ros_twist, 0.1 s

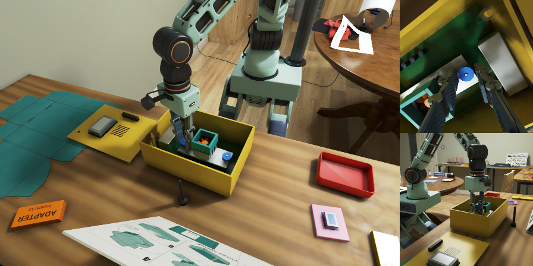R 487 -155 59, 0 0 -100, -43 -90 0, 32. Base. Camera 905 56 545, -66 -25 -71, -32 95 -4

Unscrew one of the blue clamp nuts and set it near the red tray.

twist: {linear: {x: 0.000, y: 0.000, z: 0.000}, angular: {x: 0.00, y: 0.00, z: 0.00}}
gripper: {position: 0.000}
cmd_vel: {linear: {x: 0.000, y: 0.000}, angular: {z: 0.00}}
